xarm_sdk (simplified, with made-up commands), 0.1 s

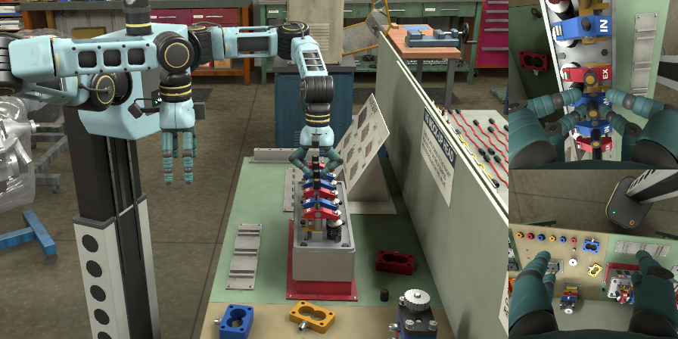R 331 -291 399, 0 0 -100, -44 90 0, 112, tips 19 -66 131, 19 66 131, -19 66 131, -19 -66 131. L 479 100 235, 2 -8 -100, -97 -26 0, 26, tips 19 21 109, 19 -21 109, -19 -14 131, -19 14 130. Base. Camera 896 -1171 831, -39 83 -40, 91 41 -2
right.set_servo_cartesian([330.6, -291.0, 398.9, 179.9, 0.0, -153.8])
right.set_gripper_position(850)
right.move_thumb(18.6, -65.9, 131.1)
right.move_index(18.6, 65.7, 131.2)
right.move_middle(-18.6, 65.7, 131.2)
right.move_ring(-18.6, -65.7, 131.2)
left.set_servo_cartesian([479.0, 100.4, 235.4, 179.8, -4.9, -74.9])
left.set_gripper_position(198)
left.move_thumb(18.6, 21.3, 109.4)
left.move_index(18.6, -21.0, 109.2)
left.move_middle(-18.6, -14.3, 130.5)
left.move_ring(-18.6, 14.4, 130.5)
base.move(0.0, 0.0, 0.0)

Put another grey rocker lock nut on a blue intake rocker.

right.set_servo_cartesian([330.3, -291.0, 398.8, 180.0, 0.0, -153.8])
right.move_thumb(18.6, -65.8, 131.2)
left.set_servo_cartesian([466.3, 101.4, 235.9, 179.8, -4.8, -114.9])
left.set_gripper_position(200)
left.move_thumb(18.6, 21.4, 109.5)
left.move_index(18.6, -20.4, 109.1)
left.move_middle(-18.6, -3.2, 126.2)
left.move_ring(-18.6, 4.1, 126.3)
base.move(0.0, -0.1, 0.0)
